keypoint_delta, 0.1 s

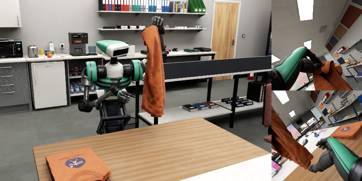R -29 536 1788, 88 18 -45, -43 -14 -89, 78, tips 15 0 124, 21 93 125, 4 93 125, -12 94 122, -28 95 107. L 111 38 1711, -20 32 -93, 8 95 31, 1, tips 14 -41 124, 22 -55 127, 4 -60 123, -12 -54 120, -28 -52 109. Base. Camera 819, 0 26 97, 100 -1 0

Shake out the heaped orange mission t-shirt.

R514515514504490492488504488t500500500i500500500m500500500r500500500 L500500500499495499500504501t507464480i496528488m500504498r500500500l500500500 B500500500
